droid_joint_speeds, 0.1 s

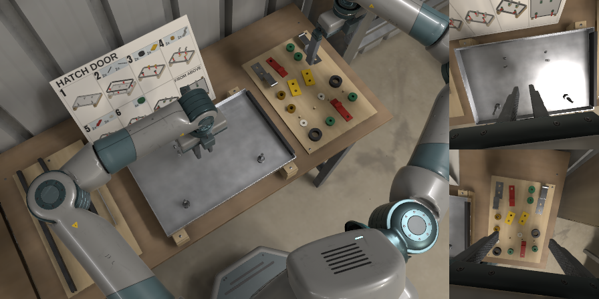R joints 99 66 -83 96 -85 104 -149, 573 -481 193, 0 0 -100, -1 -100 0, 128. L joints 96 16 -88 108 -84 91 -88, 517 -13 138, 2 -1 -100, 0 -100 1, 26. Torso joints 682. Base. Camera 138 155 1169, 31 -20 -93, -53 -85 0

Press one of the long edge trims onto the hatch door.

[-0.01, 0.01, 0.00, 0.00, -0.01, -0.02, 0.00, 0.00, -0.01, 0.66, 0.00, 0.37, 0.00, 0.03, -0.30, 0.80, 0.008, 0.000, 0.000, 0.00]
